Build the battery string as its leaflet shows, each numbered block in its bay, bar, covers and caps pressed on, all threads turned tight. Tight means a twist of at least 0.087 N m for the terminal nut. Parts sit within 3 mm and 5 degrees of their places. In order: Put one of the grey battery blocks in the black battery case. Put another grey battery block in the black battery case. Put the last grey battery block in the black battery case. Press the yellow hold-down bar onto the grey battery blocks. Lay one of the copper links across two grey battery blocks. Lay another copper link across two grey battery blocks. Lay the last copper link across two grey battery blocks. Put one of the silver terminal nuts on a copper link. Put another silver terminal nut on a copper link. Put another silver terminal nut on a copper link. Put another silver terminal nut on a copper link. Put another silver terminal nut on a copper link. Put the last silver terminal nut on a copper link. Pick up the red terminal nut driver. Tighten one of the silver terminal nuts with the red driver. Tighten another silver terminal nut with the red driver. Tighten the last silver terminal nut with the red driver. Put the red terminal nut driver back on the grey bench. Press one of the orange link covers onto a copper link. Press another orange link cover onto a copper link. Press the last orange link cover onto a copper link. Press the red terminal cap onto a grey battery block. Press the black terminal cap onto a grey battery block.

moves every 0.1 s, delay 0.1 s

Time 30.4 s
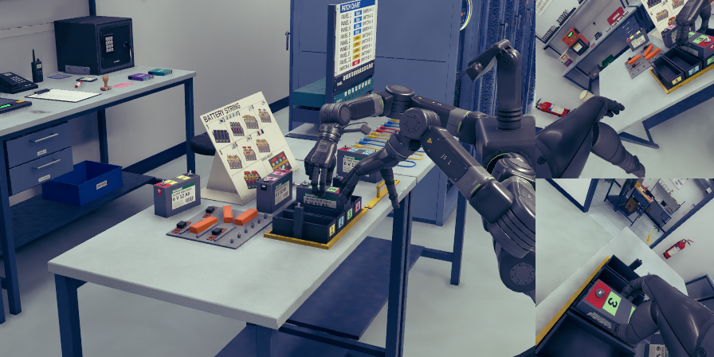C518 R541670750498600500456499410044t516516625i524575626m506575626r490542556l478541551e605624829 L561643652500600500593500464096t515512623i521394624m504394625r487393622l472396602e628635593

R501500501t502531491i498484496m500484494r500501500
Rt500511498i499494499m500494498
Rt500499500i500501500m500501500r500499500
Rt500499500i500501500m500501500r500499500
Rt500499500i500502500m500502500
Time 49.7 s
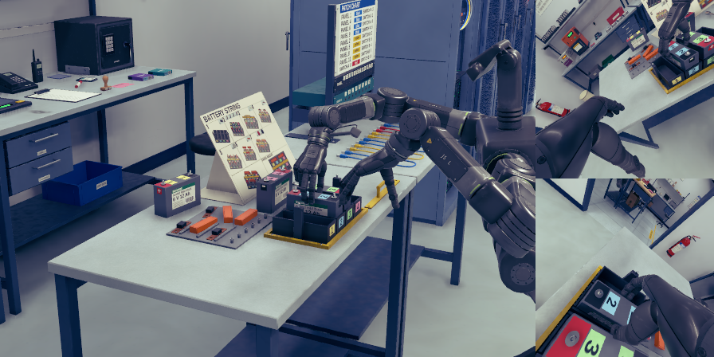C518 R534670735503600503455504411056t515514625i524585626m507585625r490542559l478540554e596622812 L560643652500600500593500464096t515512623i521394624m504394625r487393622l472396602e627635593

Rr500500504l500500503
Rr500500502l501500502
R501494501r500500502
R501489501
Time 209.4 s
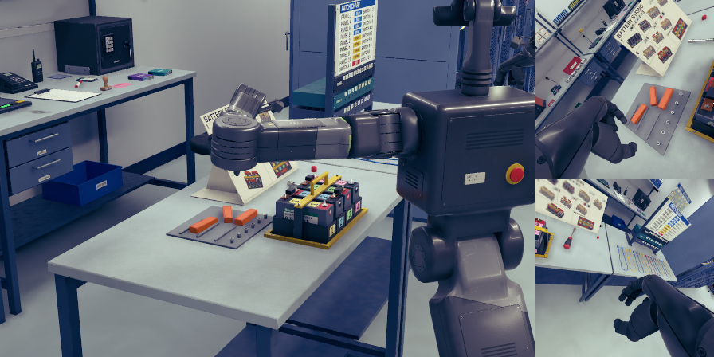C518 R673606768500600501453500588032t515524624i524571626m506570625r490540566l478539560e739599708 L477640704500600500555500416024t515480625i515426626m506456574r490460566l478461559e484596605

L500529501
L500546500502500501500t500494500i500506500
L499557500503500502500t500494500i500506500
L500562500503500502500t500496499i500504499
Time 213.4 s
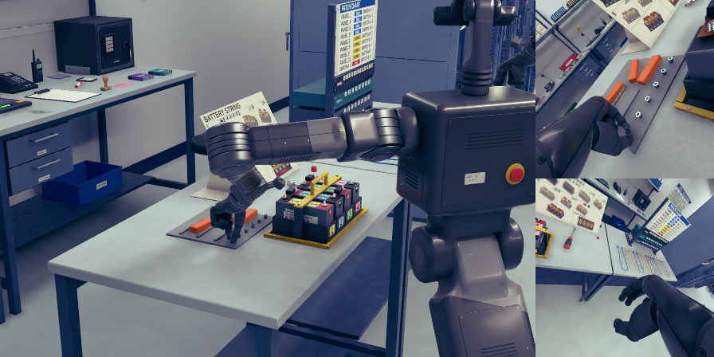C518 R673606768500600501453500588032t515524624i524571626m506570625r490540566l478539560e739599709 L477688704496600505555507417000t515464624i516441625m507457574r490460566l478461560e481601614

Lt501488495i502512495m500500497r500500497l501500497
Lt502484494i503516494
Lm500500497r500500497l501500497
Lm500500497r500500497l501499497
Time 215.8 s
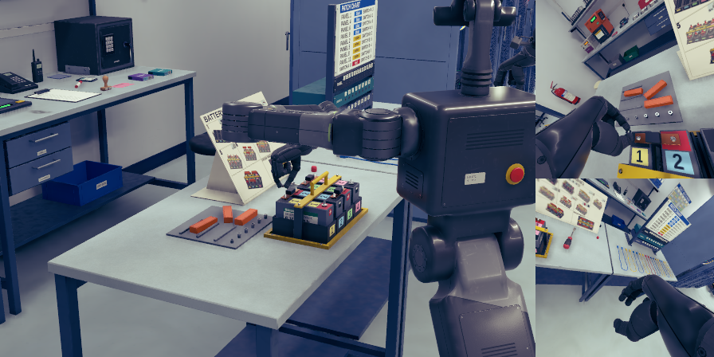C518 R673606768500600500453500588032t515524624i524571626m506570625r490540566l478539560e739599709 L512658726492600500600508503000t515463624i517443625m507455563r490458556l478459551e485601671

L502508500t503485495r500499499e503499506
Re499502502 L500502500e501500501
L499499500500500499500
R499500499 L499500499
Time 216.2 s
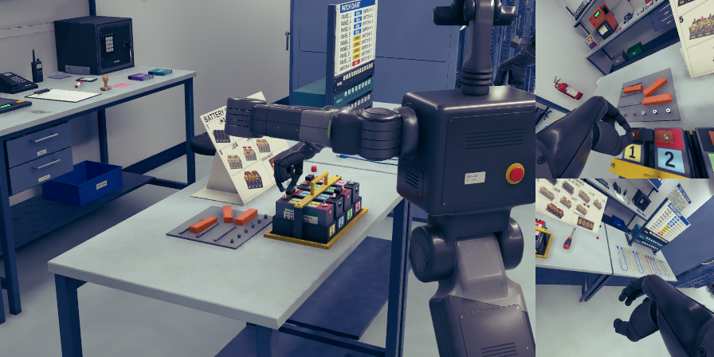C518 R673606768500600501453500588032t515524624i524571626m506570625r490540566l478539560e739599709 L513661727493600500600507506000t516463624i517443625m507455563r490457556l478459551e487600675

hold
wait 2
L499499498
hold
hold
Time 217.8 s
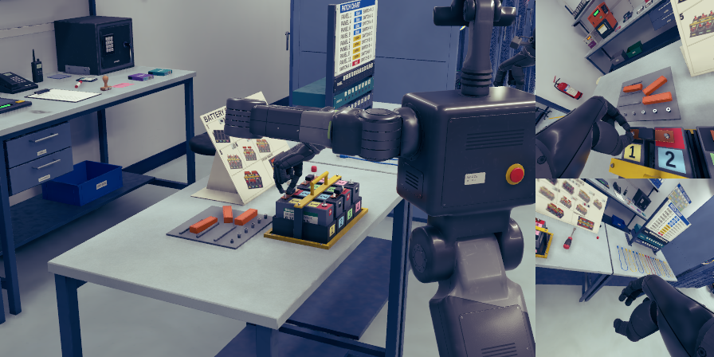C518 R673606768500600500453500588032t515524624i524571626m506570625r490540566l478539560e739600709 L513663726493600500600507506000t516462624i517443625m507455563r490457556l478459551e487599675

L500502499
hold
hold
hold
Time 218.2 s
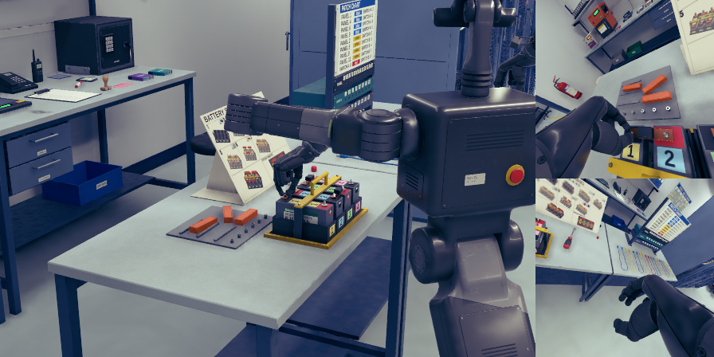C518 R673606768500600500453500588032t515524624i524571626m506570625r490540566l478539560e739600709 L513664726493600500600507506000t516463624i517443625m507455563r490457556l478459551e488598676

L499500500500508500500
L499501499500516500500
L499501499500522500500
L499500499500525500500
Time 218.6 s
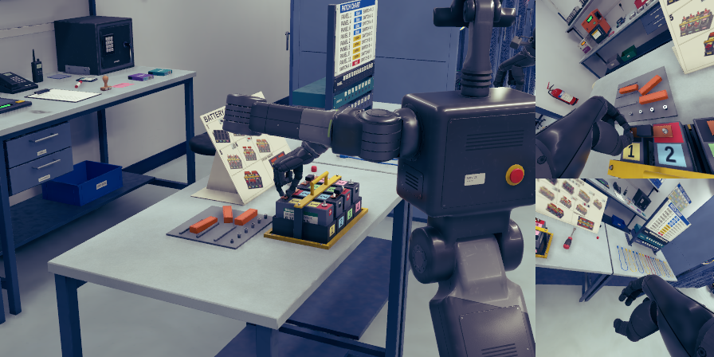C518 R673606768500600500453500588032t515524624i524571626m506570625r490540566l478539560e739600709 L513664726493600500600507495000t516463624i517443625m507455563r490457556l478459551e486598673

L498500499501526500500e490496475
L498500499501525500500
L499500499500515500500
L499500500500505500500
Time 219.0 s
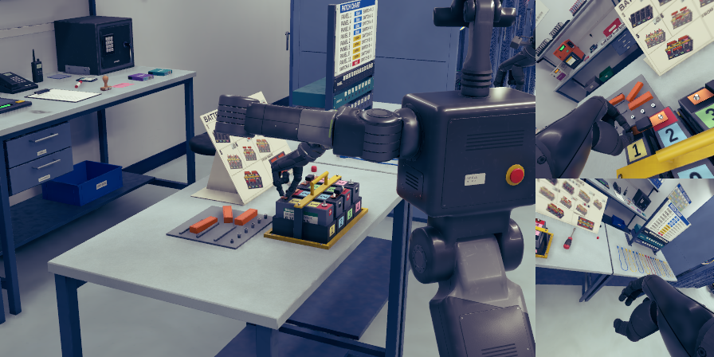C518 R673606768500600500453500588032t515524624i524571626m506570625r490540566l478539560e739600709 L513664726493600503591507460000t516463624i517443625m507455563r490457556l478459551e483596664

hold
hold
L499500500500508500500
L499501500500515500500
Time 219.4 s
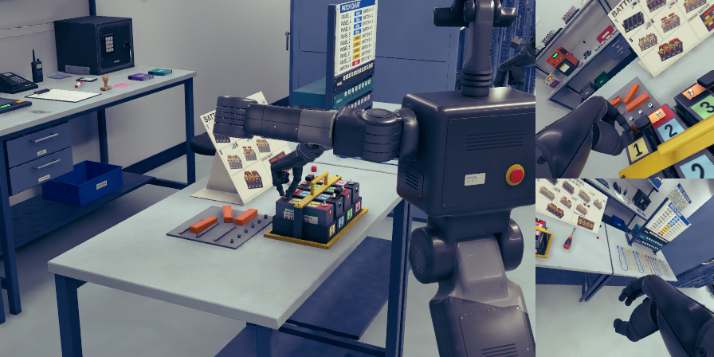C518 R673606768500600500453500588032t515524624i524571626m506570625r490540566l478539560e739600709 L513664726494600503589507456000t517463624i517443625m507455563r490457556l478459551e482596662

L499501499500518500500
L499501499500517500500e495497480
L499501500500517499500
L499501500500516499500
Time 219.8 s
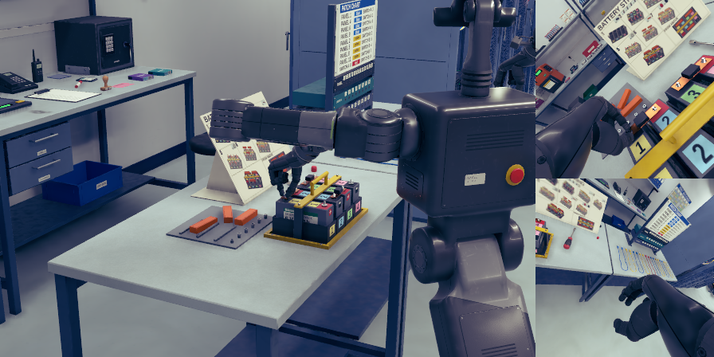C518 R673606768500600500453500588032t515524624i524571626m506570625r490540566l478539560e739600709 L513665726494600505577507436000t517462624i517443625m507455563r490457556l478459551e480596655

L499501500501510500500
hold
hold
hold
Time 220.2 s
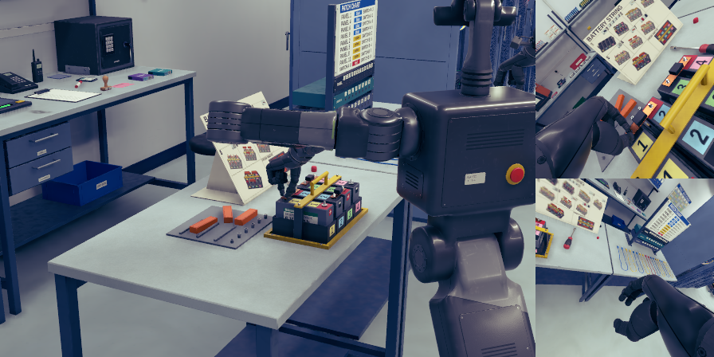C518 R673606768500600501453500588032t515524624i524571626m506570625r490540566l478539560e739599709 L513665726495600506566508425000t517463624i517443625m507455563r490457556l478459551e479596649

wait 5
Lt500492497i501508497
Lt500499500i500501500
Lt500501500i500499500
Lt500501500i500498500
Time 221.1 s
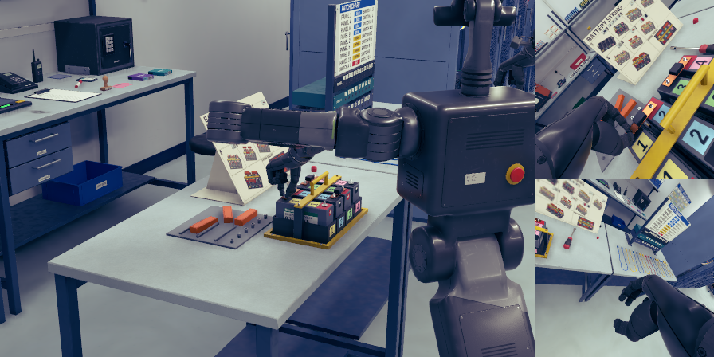C518 R673606768500600501453500588032t515524624i524571626m506570625r490540566l478539560e739599709 L513665726495600506566508425000t517463624i516443625m507455563r490457556l478459551e479596649

Lt500502500i500498500
Lt500502500i500498500
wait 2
Lt501502500i500501500
Li500501500
L500495500
L500485500
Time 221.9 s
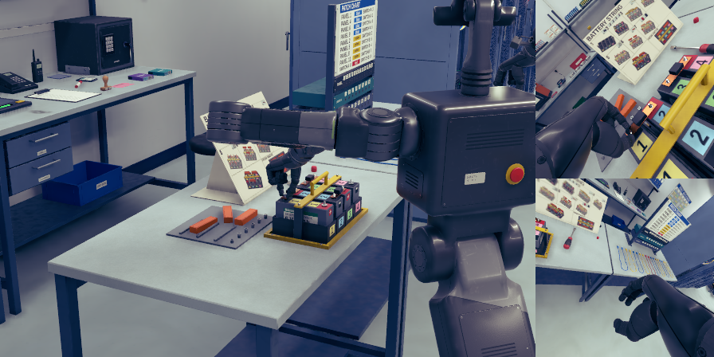C518 R673606768500600500453500588032t515524624i524571626m506570625r490540566l478539560e739599709 L513665726495600506566508426004t517467624i517440625m507455563r490457556l478459551e479596649

L496478498500501500500t499501500i500499500m500501503r500501502l500501502
L488479495499502500500t498501500i499498500m500500504r500501504l500501503
L477489490499503500500m500503506r500503505l501503504
L465506485500504500500m499501507r500501506l501501505
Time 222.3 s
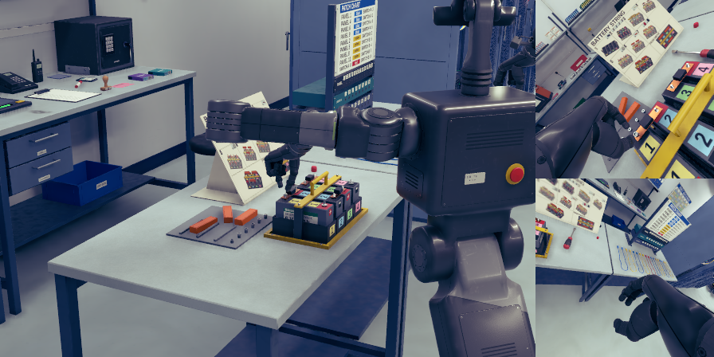C518 R673606768500600500453500588032t515524624i524571626m506570625r490540566l478539560e739599709 L511658725495600506565507425005t517468624i516439625m507456565r490458558l478460553e478595645

L458522483500504499500m499500504r500500504
L457533483500505499500m500499504r500500504l500500503
L462536485500505500500r500500502
L466537485500504501500m500500502r500500502l500500502
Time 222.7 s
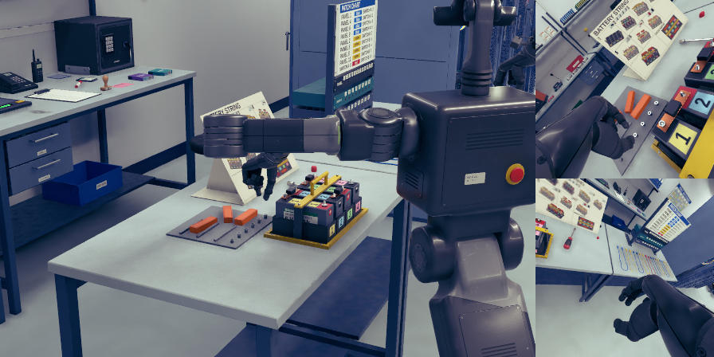C518 R673606768500600501453500588032t515524624i524571626m506570625r490540566l478539560e739599709 L495665719497600505560506421006t516468624i516438625m506457571r490459564l479461558e478599627

L472531488500503501500m500500502
L479522492500502500500r500500501
L486513495500501500500t499500500
L494505498500501500500
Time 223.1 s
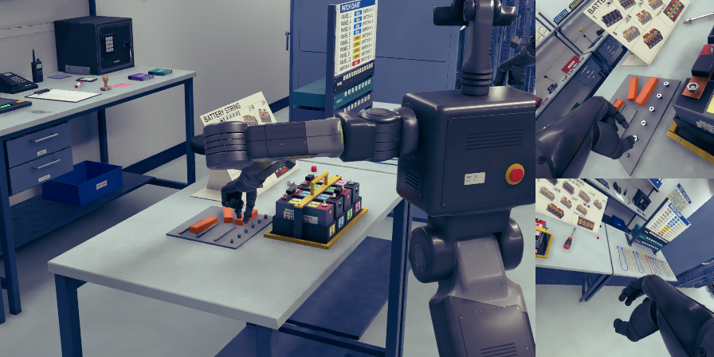C518 R673606768500600501453500588032t515524624i524571626m506570625r490540566l478539560e739599709 L483678714496600505557506418006t516468624i516438625m507457574r490459566l478461559e480602620

hold
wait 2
L500500500
hold
hold
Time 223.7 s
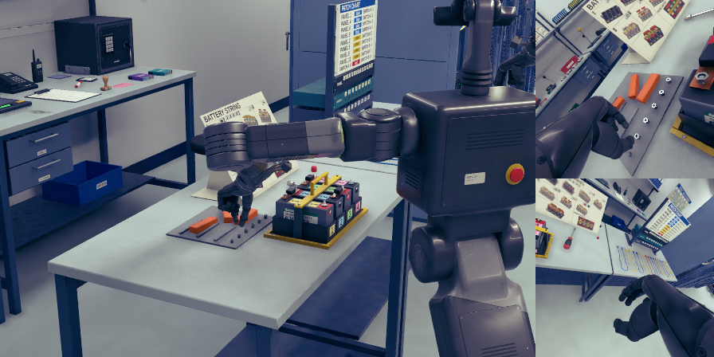C518 R673606768500600501453500588032t515524624i524571626m506570625r490540566l478539560e739599709 L482680713496600505556506417006t515468624i516438625m507457575r490459566l478461559e480602620

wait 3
L501505501t500502500i499498500
L501512501
L501515500
L500513500i500499500
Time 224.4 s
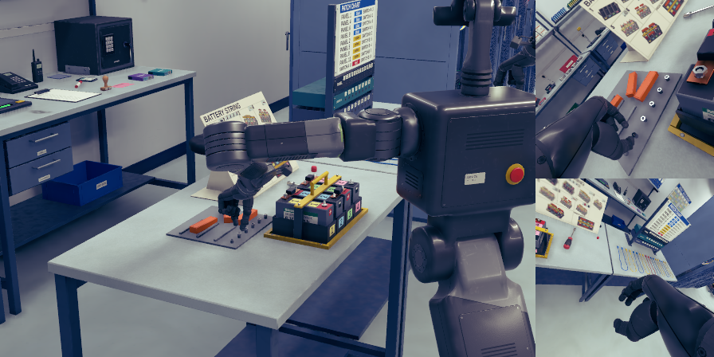C518 R673606768500600501453500588032t515524624i524571626m506570625r490540566l478539560e739599709 L482683713496600505556506417008t515470624i515437625m507457575r490459566l478461559e480602621

L500511500
L500510501501501500500
hold
hold
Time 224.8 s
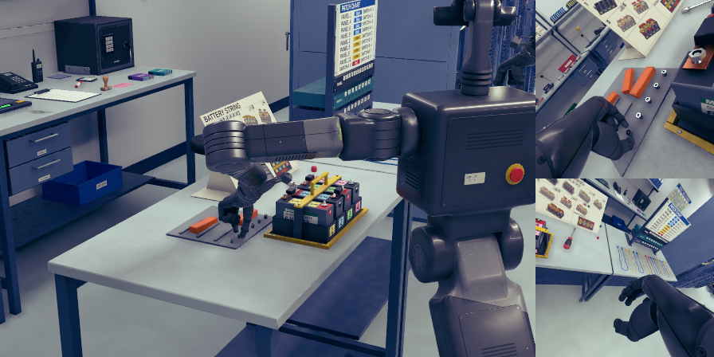C518 R673606768500600501453500588032t515524624i524571626m506570625r490540566l478539560e739599709 L482688713496600506555507417009t515470624i515436625m507457575r490459566l478461559e479603623

L500499500
hold
L500500500
hold
Lt500496500i500504500
hold
Li500504500
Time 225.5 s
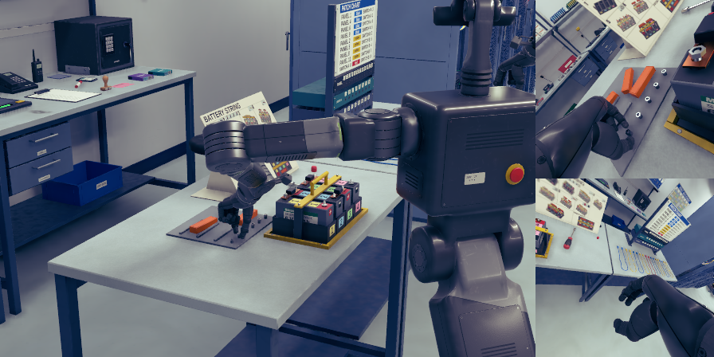C518 R673606768500600501453500588032t515524624i524571626m506570625r490540566l478539560e739599709 L482688713496600506555507417006t515468624i515438625m507457575r490459566l478461559e479603623

Lt500497500i500505500
Lt500497500i501504500
Li501505500
Lt500501500i500502500
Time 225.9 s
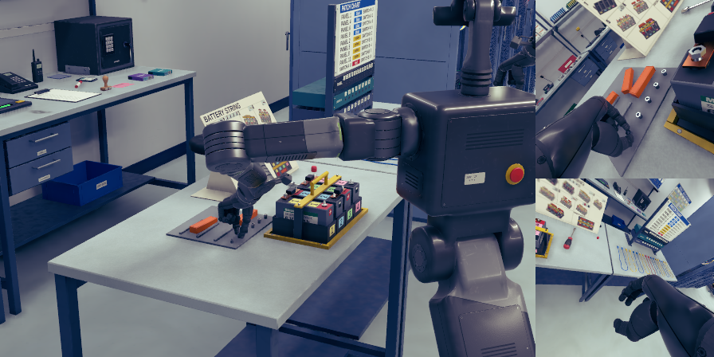C518 R673606768500600501453500588032t515524624i524571626m506570625r490540566l478539560e739599709 L482688713496600506555507417001t515465624i516442626m507457575r490459566l478461559e479603623

Lt501494498i501507497m500500498r500500499l501500499
Lt501487496i502513495m500500497r500500497l501500497
Lt502483494i503516493m500500497
Li503515494m500500497r500500497l501500497
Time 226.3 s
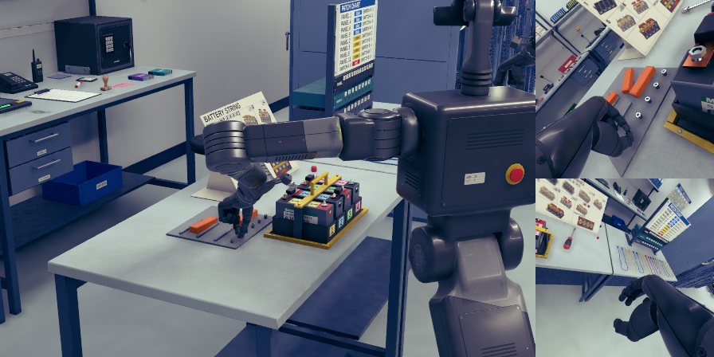C518 R673606768500600501453500588032t515524624i524571626m506570625r490540566l478539560e739599709 L482688713496600506555507417000t515464624i516444625m507457572r490459564l479461558e479603623

Lm500500497r500500497l501500498
Lm500500497l501500498
Lm500500497r500500497l500500498
Lm500500497l500500498
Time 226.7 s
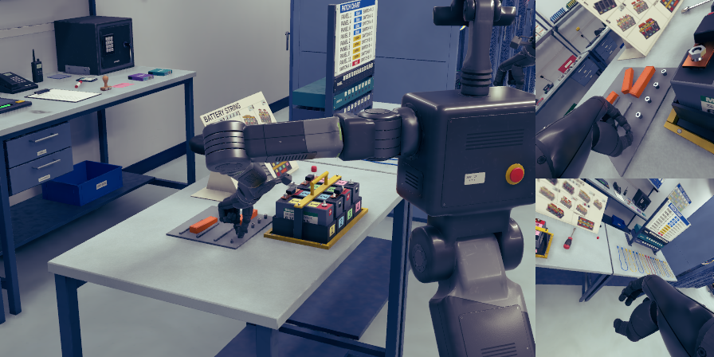C518 R673606768500600501453500588032t515524624i524571626m506570625r490540566l478539560e739599709 L482688713496600506555507417000t514464624i518444625m507457569r490460561l479461555e479603623

hold
Lt503485495m500500497r500499497l500499498
L500499501
hold
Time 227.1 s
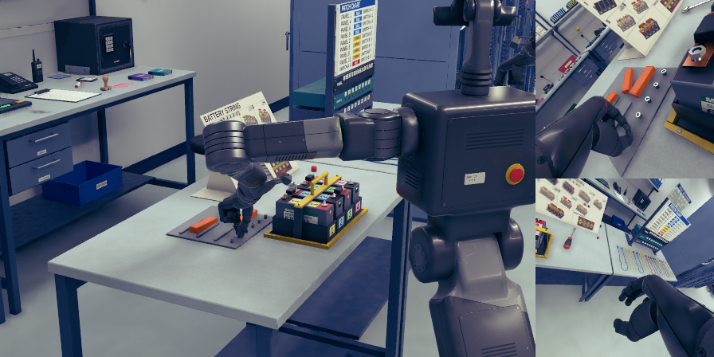C518 R673606768500600501453500588032t515524624i524571626m506570625r490540566l478539560e739599709 L482688713496600506555507417000t514464624i518444625m507457565r490459558l479460552e479603623

Lt504485495m500499498r500499499l500499499
hold
hold
L500496501m500499499r499499499l500499500
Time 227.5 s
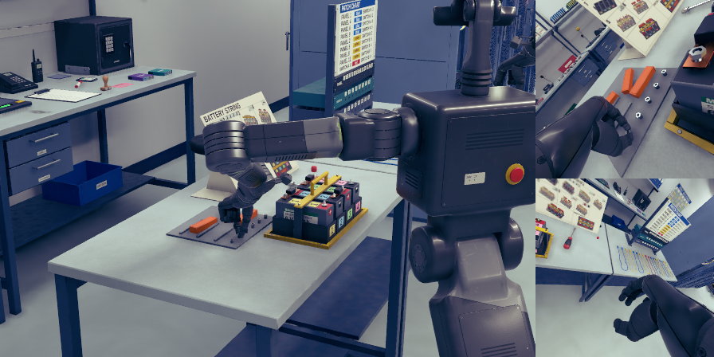C518 R673606768500600501453500588032t515524624i524571626m506570625r490540566l478539560e739599709 L482688714496600506555507417000t515464624i518444625m507456563r490458557l478459551e479603623

L501491501
L501483501500499500500
L502475502500498500500
L511467508500491500500
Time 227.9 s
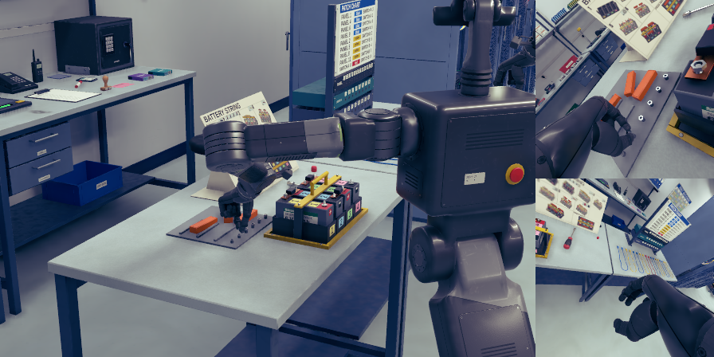C518 R673606768500600501453500588032t515524624i524571626m506570625r490540566l478539560e739599709 L482683714496600506556507417000t516464624i518444625m507455562r490458556l478458551e479602622

L521462516499484500500
L529460522499479500500
Re500501500 L533459526499475500500e496486558
L536462528499472500500e501483572
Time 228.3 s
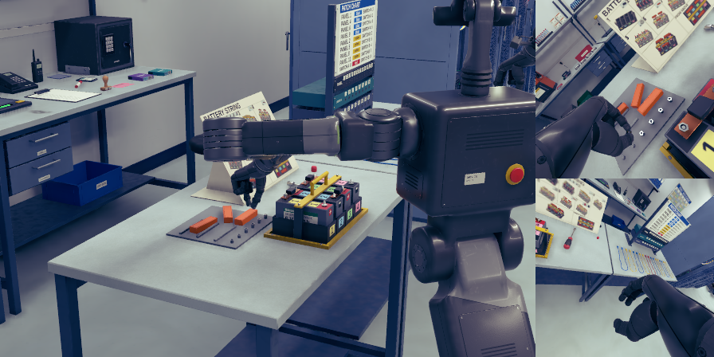C518 R673606768500600501453499588032t515524624i524571626m506570625r490540566l478539560e739599709 L491667720495600505574507433000t516464624i518444625m507455562r490458556l478458551e478601630

L538465529499470500500e509481580
L542475531499468500500e521485589
L544485532499466501500e531490590
L544499531499467501500t503484494r500499500e539490583
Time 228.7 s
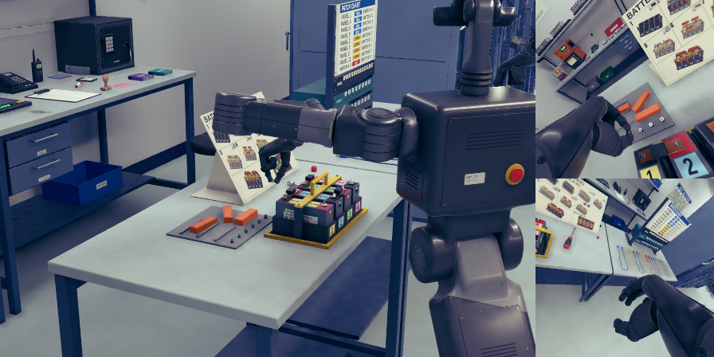C518 R673606768500600500453500588032t515524624i524571626m506570625r490540566l478539560e739600709 L507655732494600502596506471000t516464624i518444625m507455562r490458556l478458551e482594661

L538510527500472500500e542486567
Re500500500 L524516517500482500500e532490543
L511515508500491500500e518494522
L502511500e508497509
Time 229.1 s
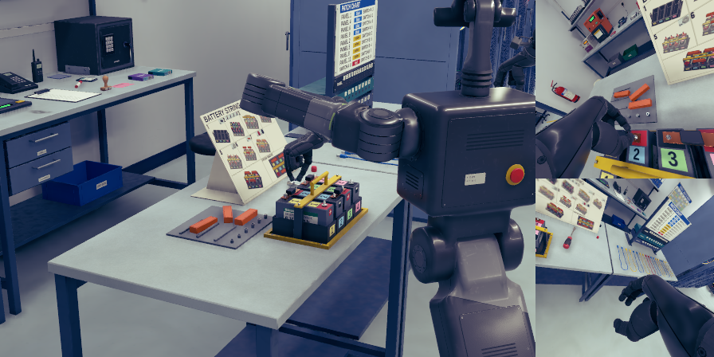C518 R673606769500600500453500588032t515524624i524571626m506570625r490540566l478539560e739600710 L521659742493600499600507505000t516464624i518444625m507455562r490457556l478458551e497589688

hold
L499499499
hold
hold
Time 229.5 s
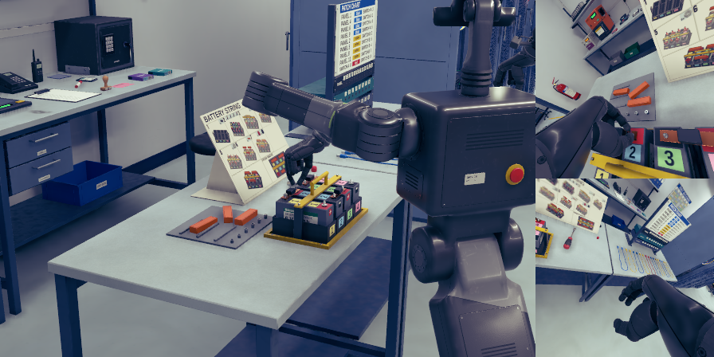C518 R673606768500600501453500588032t515524624i524571626m506570625r490540566l478539560e739600709 L521661742494600499600507506000t516464624i518444625m507455562r490457556l478458551e499589691

hold
hold
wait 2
L498502498501500500500
L497505497
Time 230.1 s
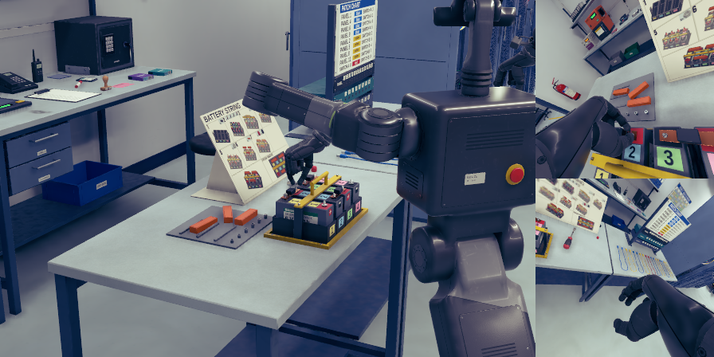C518 R673606768500600500453500588032t515524624i524571626m506570625r490540566l478539560e739600709 L521661742494600499600507506000t516464624i518444625m507455562r490457556l478458551e499589691

L497506497
L498505498
hold
hold
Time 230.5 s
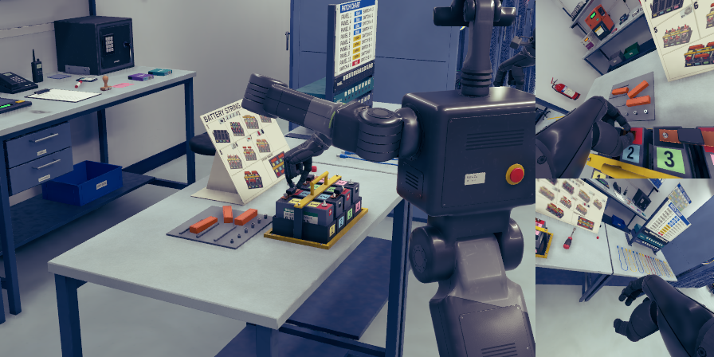C518 R673606768500600500453500588032t515524624i524571626m506570625r490540566l478539560e739600709 L521664742493600500600507506000t517464624i518444625m507455562r490457556l478458551e499590690

hold
L499501499500507500500
L499501499500516500500
L499500499501522500500
